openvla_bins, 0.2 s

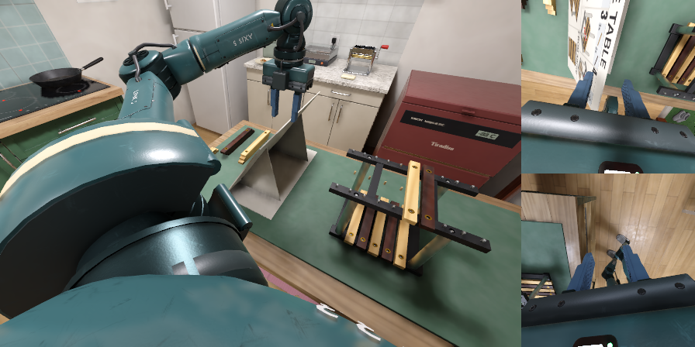R 513 330 9, -1 73 68, -24 66 -71, 46. L 63 -157 542, 0 73 68, 85 36 -39, 46. Base. Head 57 43. Camera 569, 0 -73 -68

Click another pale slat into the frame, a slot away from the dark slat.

128 128 128 128 128 128 106 99 120 141 128 128 128 106 128 128 128 128 128
